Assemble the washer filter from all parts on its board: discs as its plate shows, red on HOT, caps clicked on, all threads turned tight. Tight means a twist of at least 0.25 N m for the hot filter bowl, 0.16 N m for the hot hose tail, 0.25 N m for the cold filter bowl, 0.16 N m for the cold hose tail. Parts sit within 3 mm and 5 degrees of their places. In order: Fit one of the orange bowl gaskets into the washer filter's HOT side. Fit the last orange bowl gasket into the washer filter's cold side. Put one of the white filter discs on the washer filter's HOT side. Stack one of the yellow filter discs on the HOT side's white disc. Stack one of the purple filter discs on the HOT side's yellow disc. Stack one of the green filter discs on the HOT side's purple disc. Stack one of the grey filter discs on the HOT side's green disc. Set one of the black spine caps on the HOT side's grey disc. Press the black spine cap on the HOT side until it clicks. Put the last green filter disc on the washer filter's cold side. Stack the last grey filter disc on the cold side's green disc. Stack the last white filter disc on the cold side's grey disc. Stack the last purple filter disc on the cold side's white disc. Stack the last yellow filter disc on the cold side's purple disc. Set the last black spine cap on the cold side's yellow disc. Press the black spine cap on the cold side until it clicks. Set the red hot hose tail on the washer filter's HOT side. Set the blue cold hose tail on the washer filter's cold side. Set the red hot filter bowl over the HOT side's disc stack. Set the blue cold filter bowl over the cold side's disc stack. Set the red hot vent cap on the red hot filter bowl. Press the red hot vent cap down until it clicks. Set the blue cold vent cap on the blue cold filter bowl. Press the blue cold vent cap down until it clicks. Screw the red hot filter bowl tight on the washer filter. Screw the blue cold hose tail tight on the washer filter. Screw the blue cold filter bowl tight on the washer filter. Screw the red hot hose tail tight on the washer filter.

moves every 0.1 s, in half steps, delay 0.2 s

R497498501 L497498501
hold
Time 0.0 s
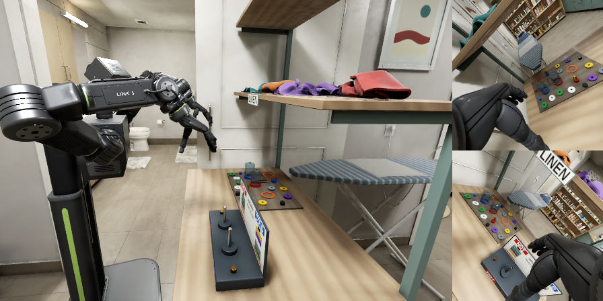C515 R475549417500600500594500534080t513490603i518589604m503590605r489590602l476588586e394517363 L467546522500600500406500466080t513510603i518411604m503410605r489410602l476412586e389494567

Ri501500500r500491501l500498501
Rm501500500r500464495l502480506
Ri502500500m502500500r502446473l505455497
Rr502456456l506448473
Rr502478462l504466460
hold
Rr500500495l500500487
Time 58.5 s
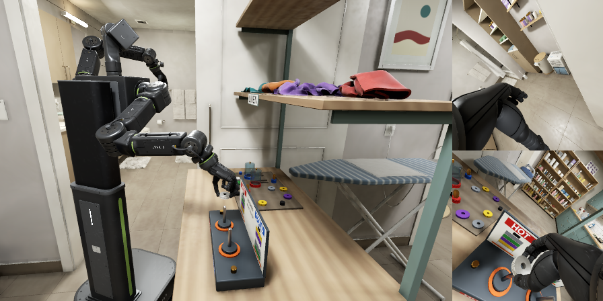C515 R498586414501600500600499501029t514517605i520560605m505558605r492535547l482535543e403546431 L395503611500600500469500405080t513510603i518411604m503410605r489410602l476412586e313451578

R499498497500502500500t501523493m500490497r500501500
hold
hold
hold
hold
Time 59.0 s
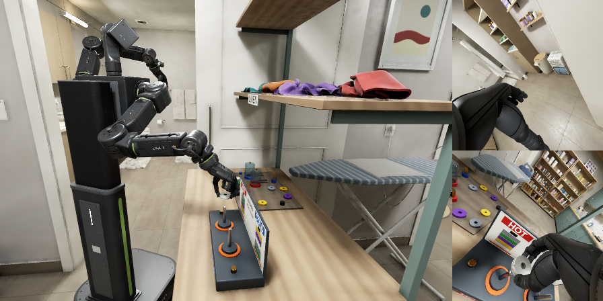C515 R498586413500600500600500500029t514517604i520560605m506558605r492536547l482535543e404548432 L395503611500600500469500405080t513510603i518411604m503410605r489410602l476412586e313451578

hold
R499500502
hold
hold
R499500502
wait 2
R498518499e504520512
R497536497499500502500e507538522
R497544497e510546527
R496540499e510542527
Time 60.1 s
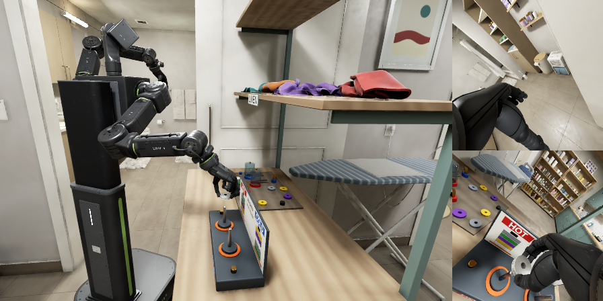C515 R498588413500600500600500500029t514518604i520560605m506558605r492536547l482535543e405550433 L395502611500600500469500405080t513510603i518411604m503410605r489410602l476412586e313451578

R498530499e509534524
R497524501e507530522
R498522499e508528520
R500522500t500523493e508528520
R500536500e512536527
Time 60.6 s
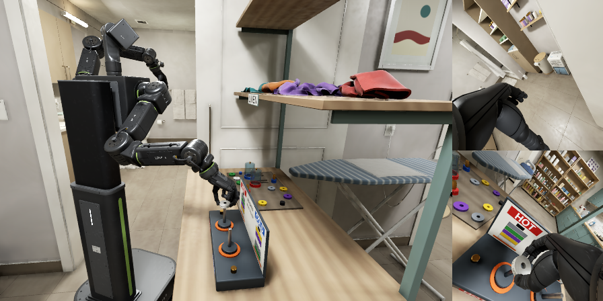C515 R498595413500600500600500500029t514518604i520560605m506558605r492536547l482535543e406557438 L395503611500600500469500405080t513510603i518411604m503410605r489410602l476412586e313451578

R500552500e517544538
R498566499e520550545
R497568501e520550545
R497556501e515538535
R497538501
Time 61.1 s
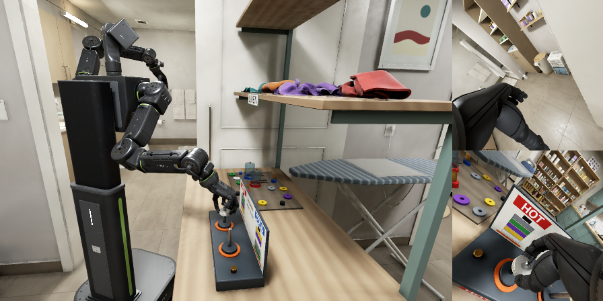C515 R498604413500600500600500500029t513518604i520560605m506558606r492536547l482535543e410566445 L395502611500600500469500405080t513510603i518411604m503410605r489410602l476412586e313451578

hold
hold
hold
hold
R500502500
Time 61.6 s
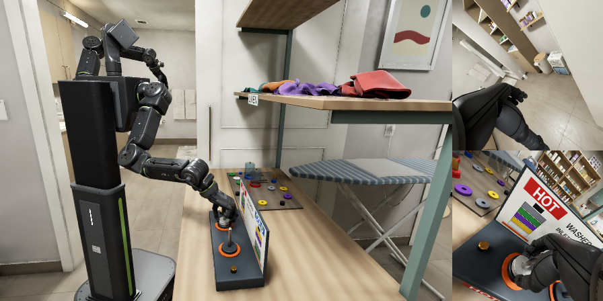C515 R498610413500600500600500500029t513518604i520560605m506558605r492536547l482535543e411568447 L395503611500600500469500405080t513510603i518411604m503410605r489410602l476412586e313451578

hold
Rt501512498i499493499m500494498
R500500500500498500500t500501500i500501500m500500501
Rt500499500m500501500
R498502499500500500500t500499500i500502500m500502500
R498496499t500499500i500502500m500502500
R497484501t500498500i500503500m500503500
R499466502t500492500i500508500m500511500r500500502l500499503e500498500
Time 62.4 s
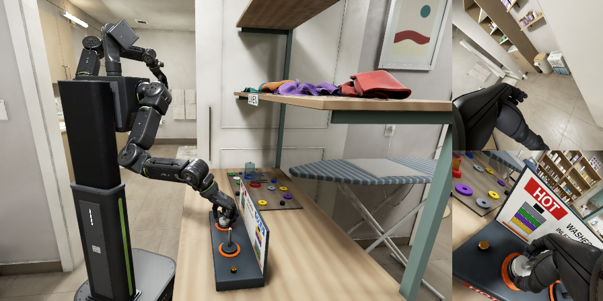C515 R498610413500600500600500500033t513515605i521562606m505560605r492536547l482535543e411568447 L395503611500600500469500405080t513510603i518411604m503410605r489410602l476412586e313451578

R499444504t500488500i500512500m500514500r500499503e499496497
R497420508t500487500i499514500m500515500r500498506l500498505e497490490
R497398516l500499503
R498382529r500500503l500500503
R506378544500498500500r500500502l501500501e485452457
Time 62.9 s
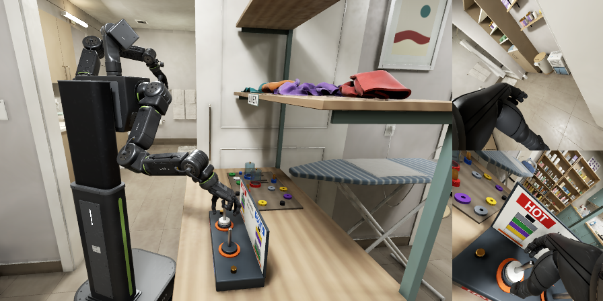C515 R498599414500600500600500500063t513502605i520577606m506577606r492534552l482533547e410567446 L395503611500600500469500405080t513510603i518411604m503410605r489410602l476412586e313451578

R518386565r500500502l501500501e486434442
R530406584l500500501e497434442
R546436600l500500501e521454458
R561470610r500500501l500500501e541468468
R574502610503502499500e560490485
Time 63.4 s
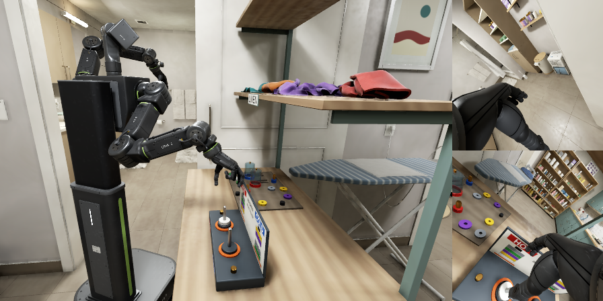C515 R503577429500600499600500500066t513500605i520578606m506578606r492534555l482533549e409557437 L395502611500600500469500405080t513510603i518411604m503410605r489410602l476412586e313451578

R580530604503504499500
R581548596501506498500
R581564589501508498500
R580574581500510500500
R578582574500512500500
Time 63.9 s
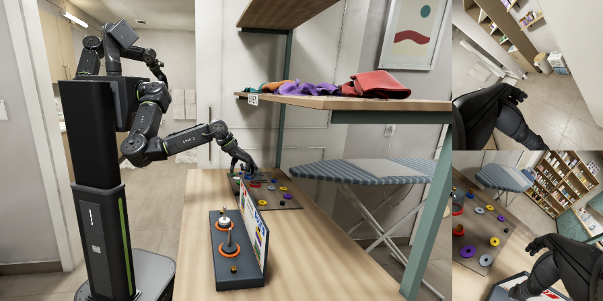C515 R517583447500600500600500497066t513500605i520579606m506578606r492534556l482533550e423559437 L396503611500600500469500405080t513510603i518411604m503410605r489410602l476412586e313451578

R576590567500512500500
R575596560501512498500
R567594551499512497500
R556586539499512497500
R543572528499512497500
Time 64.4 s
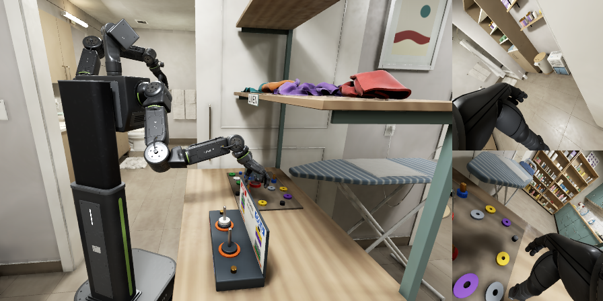C515 R533601460499600500599501489066t513500605i520579606m506578606r492534556l482533550e437567447 L396503611500600500469500405080t513510603i518411604m503410605r489410602l476412586e313451578

R528556516
R518538510501506498500
R509524505500504500500
R504512501
hold
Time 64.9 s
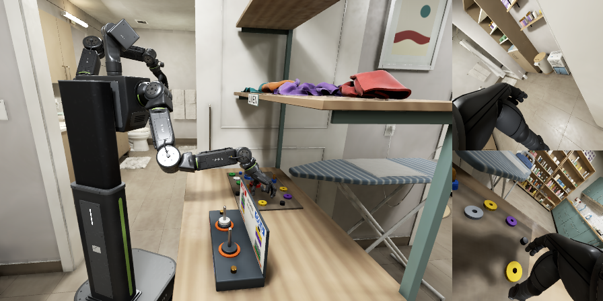C515 R540613464500600500599500483066t513500605i520579606m506578606r492534556l482533550e443571454 L396503611500600500469500405080t513510603i518411604m503410605r489410602l476412586e313451578

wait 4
R497498497
hold
hold
hold
R497512497t500502500i500499500m500498500
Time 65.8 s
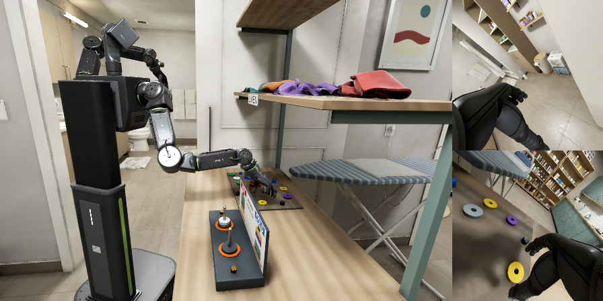C515 R540613464500600500598500483066t513500605i520579606m506578606r492534556l482533550e443571455 L396503611500600500469500405080t513510603i518411604m503410605r489410602l476412586e313451578

R497524497t500504500i500496500m500496500
R497534497t500504500
R497532497t500504500i500496500m500495500
R495526496t500504500i500496500m500495500
R497520497501500498500t500504500m500495500
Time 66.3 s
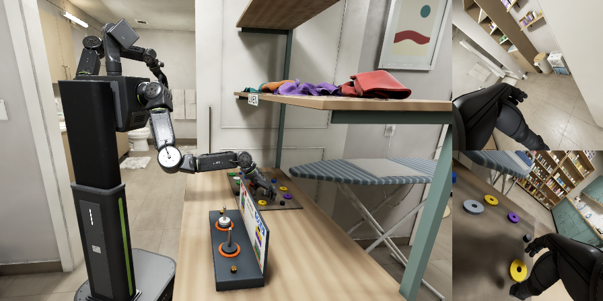C515 R540618464499600500598500483058t513504605i520575606m506574606r492534556l482533550e443572456 L396503611500600500469500405080t513510603i518411604m503410605r489410602l476412586e313451578

Rt500504500i500496500m500495500
Rt500504500i500496500m500495500
Rt500504500i500496500m500494500
Rt500504500i500496500m500494500
Rt500504500i500495500m500494500
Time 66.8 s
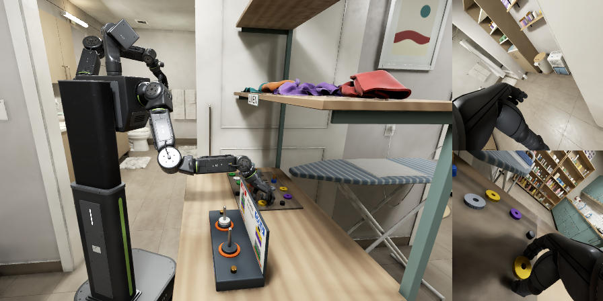C515 R540620464500600500598500483045t513509605i520569606m505566606r492534556l482533550e442573457 L396503611500600500469500405080t513510603i518411604m503410605r489410602l476412586e313451578

Rt500504500i500495500m500494500
Rt500504500i500495500m500494500
Rt500504500i500494500m500494500
Rt500505500i500494500m500494500
Rt499500500i500494500m500499499
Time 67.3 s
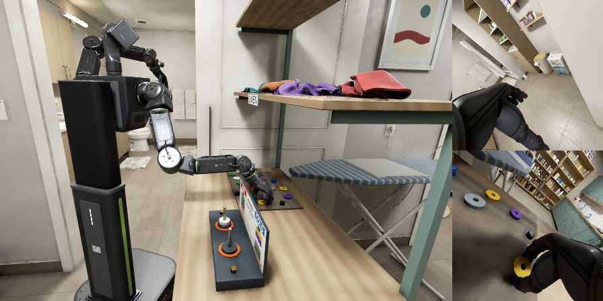C515 R540620464500600500598500483033t513514605i520561606m505558606r492534556l482533550e442573457 L396503611500600500469500405080t513510603i518411604m503410605r489410602l476412586e313451578

Ri500494500
Rt500510499i500496499m500494498r500500499
R496494499t502520496i499493498m499490497r500500497l500500498
R496486499t502521496i499494498l501500498
R498468495t502519496i499493498
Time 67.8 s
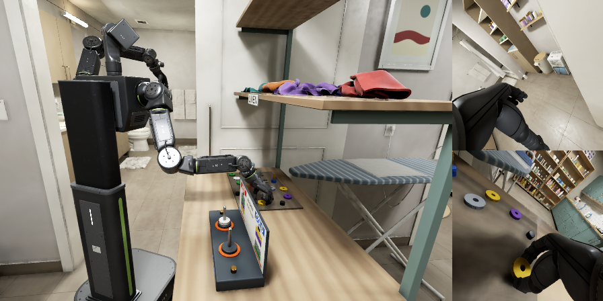C515 R540620464500600500598500483029t512514605i520557606m505556606r492534555l482533549e442573456 L396503611500600500469500405080t513510603i518411604m503410605r489410602l476412586e313451578

R496448492500498500500i499491498m500490497r500500498l501501498
R495424483500496500500r500500498
R490404473500494500500r500500498l500500498
R486390461500492500500
R477382450500488500500t501521495i499490497m500489496r500500498l500500498
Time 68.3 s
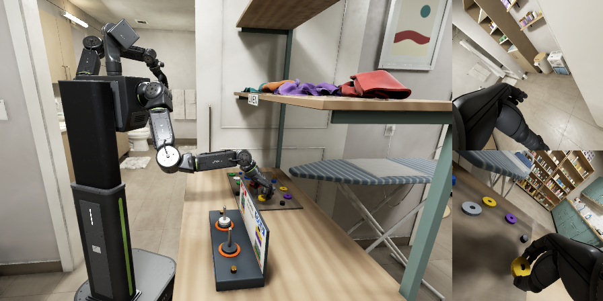C515 R539610462500600500599500484028t513515605i520558606m505556606r492534551l482534546e442570452 L396503611500600500469500405080t513510603i518411604m503410605r489410602l476412586e313451578

R468380440500486500500t501523494i499489497m500488495r500500498
R460384433500484500500t502525493i498488496m500487494r500500498l500501498
R448392425500482500500r500501498
R437404419500482500500
R424420414500484500500m499488495l500501499
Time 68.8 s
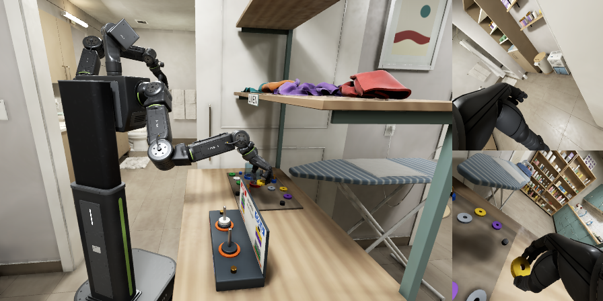C515 R533587450501600500600499493028t513515605i520557605m506555606r492534548l482534544e438561441 L396503611500600500469500405080t513510603i518411604m503410605r489410602l476412586e313451578

R414436411500486500500
R405456408500488500500
R399476406r499501499
R397498405
R399520408
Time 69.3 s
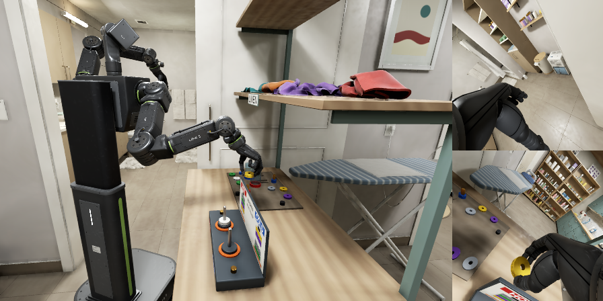C515 R517575433501600500600499503028t514516605i519557605m505555606r492535547l482535543e423554433 L395503611500600500469500405080t513510603i518411604m503410605r489410602l476412586e313451578

R409534415499504502500
R426546426499506502500e443512518
R448546444499508502500e468524525
R467544461e486532527
R481534476e497528522
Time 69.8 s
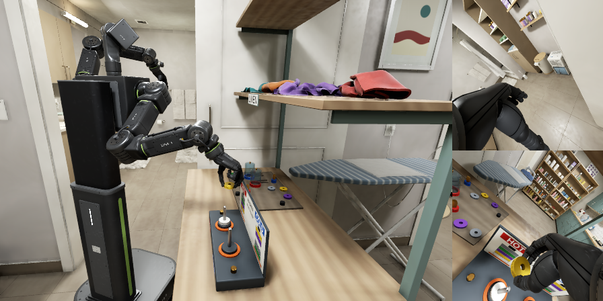C515 R500581416500600500600500501028t514516605i519557605m505555606r491536547l482535543e408555435 L395502611500600500469500405080t513510603i518411604m503410605r489410602l476412586e313451578

R489524488
hold
hold
hold
Rt500525493r500501500
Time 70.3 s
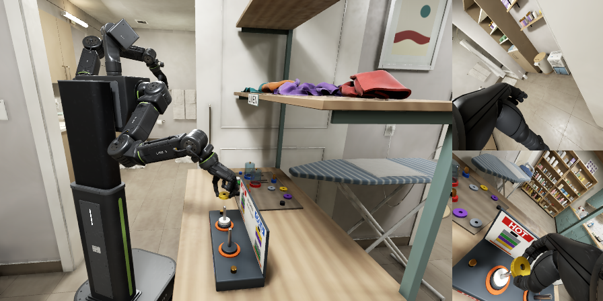C515 R498586413500600500600500500028t514516605i519557605m505555606r491536547l482535543e408558438 L395503611500600500469500405080t513510603i518411604m503410605r489410602l476412586e313451578

hold
hold
hold
hold
R499500502
hold
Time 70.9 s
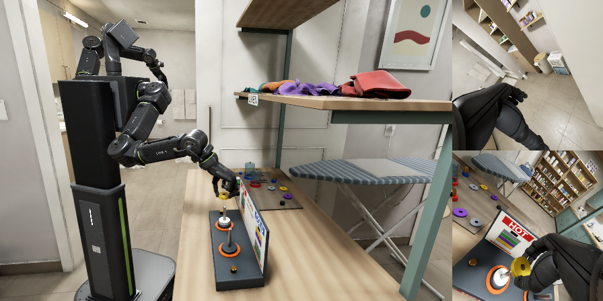C515 R498586413500600500600500500028t512516605i519557605m505555606r491536547l482535543e408558438 L395503611500600500469500405080t513510603i518411604m503410605r489410602l476412586e313451578

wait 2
R503518499
R505536498
R505544498
R503540499
R501532498
R498524499
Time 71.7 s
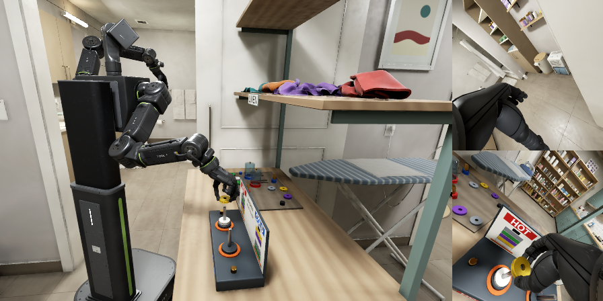C515 R499591413500600500600500500028t512516605i519557605m505555606r491536547l482535543e409560440 L395503611500600500469500405080t513510603i518411604m503410605r489410602l476412586e313451578

R498520499t502524493i499489497m500487494
R497522501
R499532502
R499544502e507524522
R500552500e512530527
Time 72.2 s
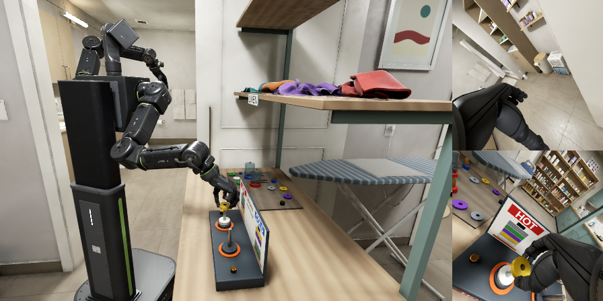C515 R499596413500600500600500500028t512515605i520557605m506555606r491536547l482535543e409562441 L395503611500600500469500405080t513510603i518411604m503410605r489410602l476412586e313451578

R500552500e515534531
R499544502e512526525
R499530502
R499518502t503525493
hold
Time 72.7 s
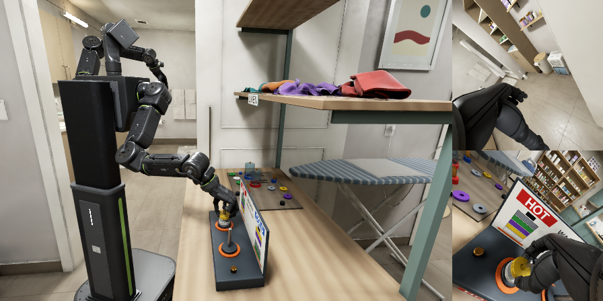C515 R499606413500600500600500500028t512515604i520557605m506555605r491536547l482535543e411567446 L395503611500600500469500405080t513510603i518411604m503410605r489410602l476412586e313451578

hold
hold
Rt502513498i499495499m499493498
Rt500499500i500499500m500499500
Ri500501500m500501500
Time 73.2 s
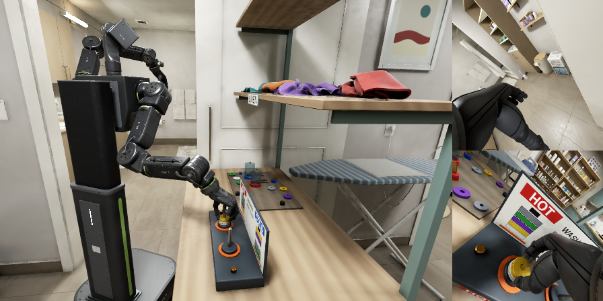C515 R499607413500600499600500500028t512515604i520557605m506555605r491536547l482535543e411567446 L395503611500600500469500405080t513510603i518411604m503410605r489410602l476412586e313451578

R498498499t500499500i500502500m501502500
R497488501t500499500i500503500m500503500
R497476503t500498500i500503500m500503500
R495454509500498500500t501494500i500509500m500512500r500498502l500498502e495496496
R490434518500496500500t501490500i500514500m500516500r500499503l500499502e497508508
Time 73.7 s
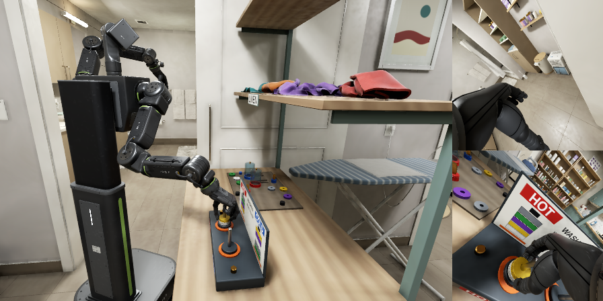C515 R499606413500600500600500500035t512512605i520560605m506559606r491536547l482535543e411567446 L395503611500600500469500405080t513510603i518411604m503410605r489410602l476412586e313451578

R481418542500490500500t501487500i500517500m500518500r500498506l501498505e502524526
R473412567502486501500t500492500l500500503e496528535
R472422594502480501500t500497500r500500503l500500502e478516526
R477438615502478501500m499502500r500500502l500500501e466500512
R493462631500476500500r500500502l500500501e471498505
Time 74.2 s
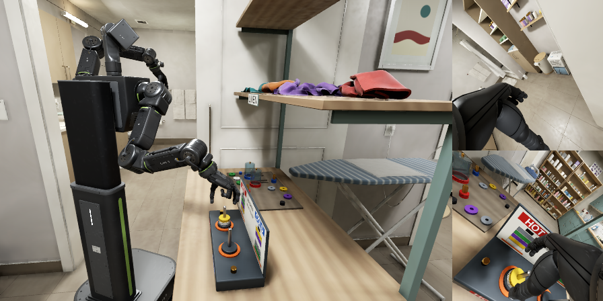C515 R495592422500600500600500506066t513499605i520578606m506578606r491534553l482534547e410570450 L395502611500600500469500405080t513510603i518411604m503410605r489410602l476412586e313451578

R512484637500476500500e489504507
R536502633502480501500l500500501e513504500
R559516628502484501500r500500501e531494483
R579526614502488501500l501500501e551480463
R593534604503492499500e570470450
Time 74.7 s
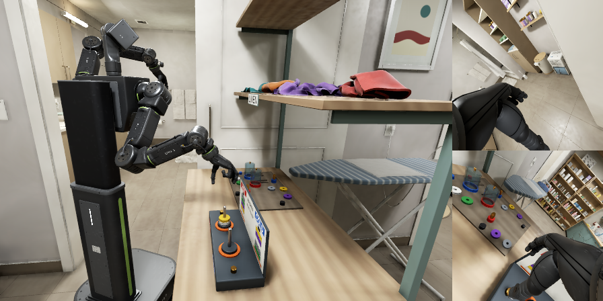C515 R500588450500600499598500521066t513500605i520579606m505579606r491534555l481533549e408570450 L395503611500600500469500405080t513510603i518411604m503410605r489410602l476412586e313451578

R604540591e590468453
R612542581503500499500l500500501e605482477
R617542570501504498500e616500506
R625542562501508498500
R627540555501510498500l500499500
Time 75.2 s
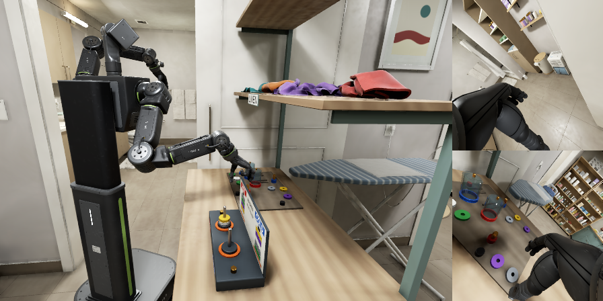C515 R519596466499600500597501523066t513500605i520579606m505579606r491534556l482533550e426566444 L395502611500600500469500405080t513510603i518411604m503410605r489410602l476412586e313451578

R631538550501512498500
R633536544499514497500
R635536538499518497500
R635536532499520497500
R632534529499520497500
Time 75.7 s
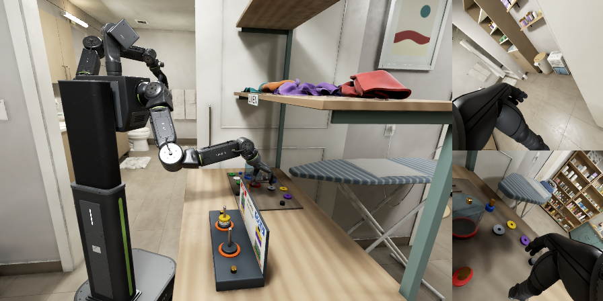C515 R545604476499600501599501515066t513500605i520579606m505579606r491534556l482532550e450568454 L396503611500600500469500405080t513510603i518411604m503410605r489410602l476412586e313451578

R619530522499518497500
R600526516499516497500
R575522509499514497500
R554518504499510497500
R531512502499508497500
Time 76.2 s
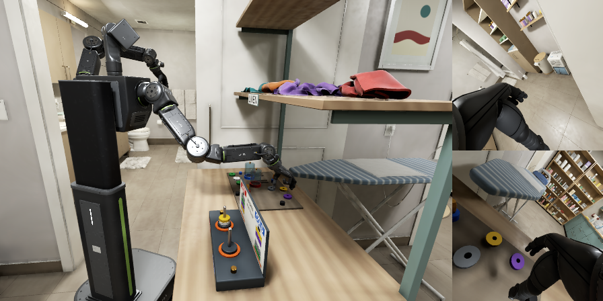C515 R568611480499600501600501503066t513500605i520579606m505579606r491534556l482532550e471562468 L396503612500600500469500405080t513510603i518411604m503410605r489410602l476412586e313451578

R517508500
hold
hold
hold
hold
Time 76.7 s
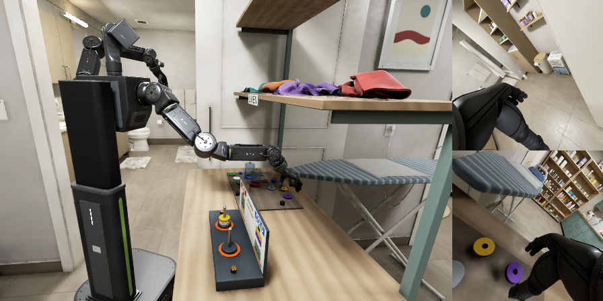C515 R572613481500600500600500500066t513500605i520579606m505579606r491534556l482532550e475560472 L396503611500600500469500405080t513510603i518411604m503410605r489410602l476412586e313451578

hold
hold
R496498499
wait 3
R496512499t500504500i500496500m500496500
R496524499
R494534498i500496500m500496500
R496534499t500504500i500496500m500495500
R496528499t500504500i500496500m500495500
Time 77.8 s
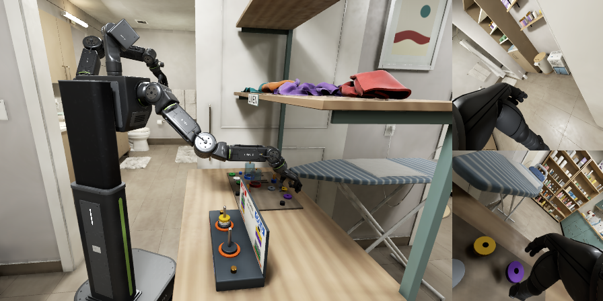C515 R572615481500600500600500499060t513503605i520575606m505576606r491534556l482532550e475560473 L396503611500600500469500405080t513510603i518411604m503410605r489410602l476412586e313451578

R496520499i500496500m500495500
Rt500504500i500496500m500495500
R496504499500498500500t500504500i500496500m500495500
Ri500495500m500494500
R498498499500500500500t500504500i500495500m500494500
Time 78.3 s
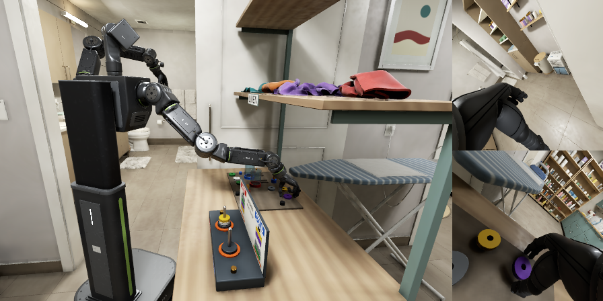C515 R572620481500600500600500499048t513508605i520570606m505569606r491534556l482532550e476561474 L396503611500600500469500405080t513510603i518411604m503410605r489410602l476412586e313451578

Rt500504500i500495500m500494500
R498498499500500500500t500504500i500494500m500494500
Rt500504500i500494500m500494500
Rt500504500i500494500m500494500
Rt500500499i500494500m500499499
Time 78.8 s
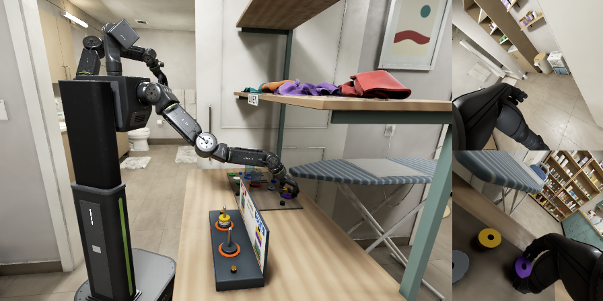C515 R572621481500600500600500500035t513513605i520562606m505560606r491534556l482532550e476560475 L396503611500600500469500405080t513510603i518411604m503410605r489410602l476412586e313451578

Rt500502500i500498500m500497499
Rt501511498i499496498m500494497r500500499
Rt501521496i499493498m500491497r500500497l501500498
R496492499t501519496m500492497
R492484497
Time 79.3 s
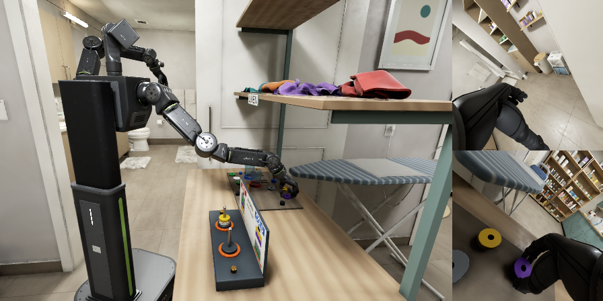C515 R572621481500600500600500500031t513514605i520558605m505557605r491534555l482532550e476560475 L396503611500600500469500405080t513510603i518411604m503410605r489410602l476412586e313451578

R480472495i499492498m500491497r500500498l501501498
R463460491500498500500r500500498
R439452487500494500500t501518497r500500498l501500498
R411446482500490500500t501520495i498491497m500489496r500500498l500500498
R388444476500488500500t502523495i498490497m499488496r500500498
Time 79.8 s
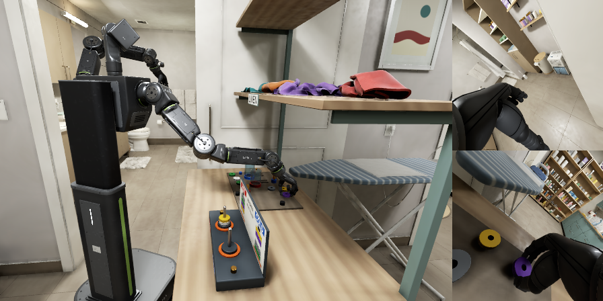C515 R569617480500600500600500501030t513515604i520558605m505557605r492534552l483533546e471563469 L396503612500600500469500405080t513510603i518411604m503410605r489410602l476412586e313451578

R371444470500488500500t502523494i498489497r500500498l500500498
R364446466502488501500r500501498l500501498
R361448462501490503500
R361450460501490503500
R361452456499492502500
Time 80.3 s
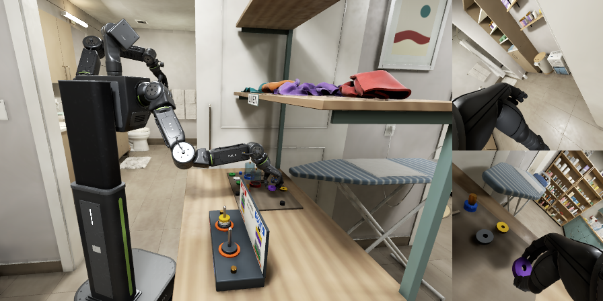C515 R547606475501600500600499508029t513515604i520557605m504557606r492534549l482534544e448569454 L395503611500600500469500405080t513510603i518411604m503410605r489410602l476412586e313451578

R363454450500492500500t501523494r500501499l500501499e375472433
R365454443e373452426
R370454434501496503500
R376454425
R386454414501500503500
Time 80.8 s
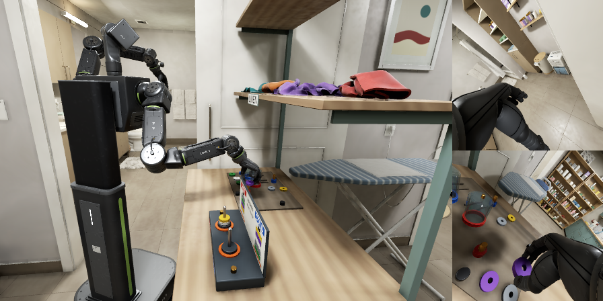C515 R520597466501600499599499513029t513515604i520557605m504557606r492535547l482535542e423564441 L396503611500600500469500405080t513510603i518411604m503410605r489410602l476412586e313451578

R397454401502502501500e387454484
R412458387502506501500e404456490
R431462375500510500500e428472500
R454470363499512502500e463496508
R475478358499514502500e500522517
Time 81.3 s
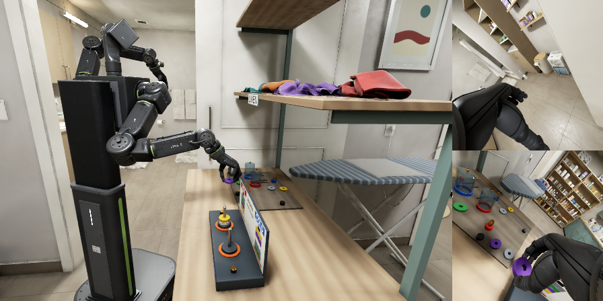C515 R499588447500600500599500512029t513515604i520557605m504557606r492536547l482535542e402555437 L395503611500600500469500405080t513510603i518411604m503410605r489410602l476412586e313451578

R494486365500514500500e531538521
R505496381500514500500e550542520
R512504405e552534514
R513508431499508502500e540514501
R511510455e524498491
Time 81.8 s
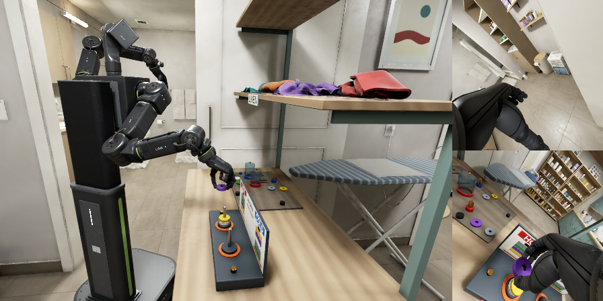C515 R496584421500600500600500503029t513515604i520557605m504557606r492536547l482535542e406560440 L395502611500600500469500405080t513510603i518411604m503410605r489410602l476412586e313451578

R507508473e510492491
R503506486498502499500t500523494
hold
hold
hold
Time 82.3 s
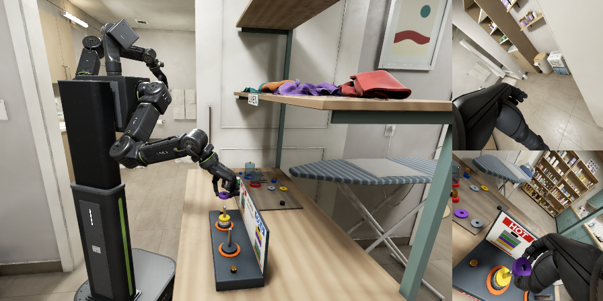C515 R498586413500600500600500500029t512515604i520557605m504557606r492536547l482535542e409560439 L395502611500600500469500405080t513510603i518411604m503410605r489410602l476412586e313451578

hold
hold
R499500502
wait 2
R501520503
R503538503
R503546503
